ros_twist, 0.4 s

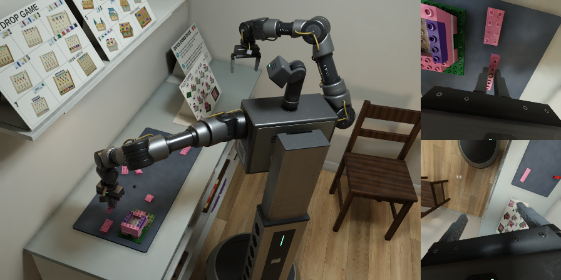R 453 60 1299, 0 0 -100, 0 100 0, 110. L 79 738 874, 0 0 -100, 55 84 0, 15. Base. Camera -1102 649 2266, 73 -21 -66, -22 -97 6

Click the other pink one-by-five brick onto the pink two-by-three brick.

right_twist: {linear: {x: 0.000, y: 0.000, z: 0.000}, angular: {x: 0.00, y: 0.00, z: 0.00}}
right_gripper: {position: 0.110}
left_twist: {linear: {x: -0.025, y: -0.041, z: 0.021}, angular: {x: 0.01, y: 0.00, z: -0.59}}
left_gripper: {position: 0.000}
cmd_vel: {linear: {x: 0.000, y: 0.000}, angular: {z: 0.000}}
